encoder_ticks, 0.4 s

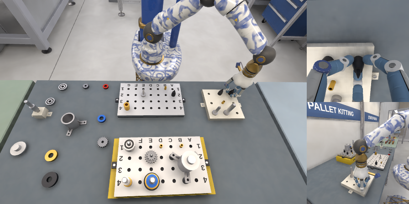R joints -67 38 -19 84 13 61 -14, 369 425 900, -1 -1 -100, 51 86 -1, 19, tips 0 -17 147, 16 10 147, -14 8 148. Torso joints 477. Base. Camera 820 -50 1525, -53 6 -85, 3 100 5
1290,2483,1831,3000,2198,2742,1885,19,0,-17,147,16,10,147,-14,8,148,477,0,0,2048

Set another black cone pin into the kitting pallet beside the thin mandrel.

1290,2479,1831,3000,2197,2746,1885,1,0,1,137,-6,-4,133,8,-5,132,477,0,0,2048
